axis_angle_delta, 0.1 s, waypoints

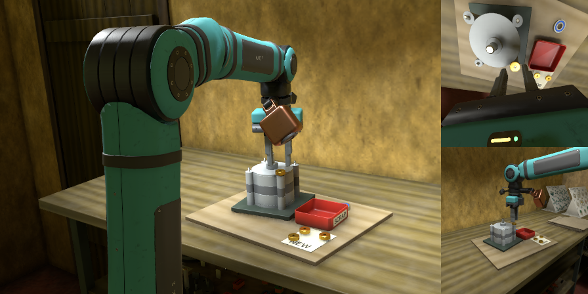R 679 96 147, 0 0 -100, 29 -96 0, 31. Camera -375 -445 509, 80 54 -26, 54 -84 -7

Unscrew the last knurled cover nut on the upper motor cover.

position: 0.1 0.0 -1.6; rotation: 0.16 -0.10 0.98 1.0
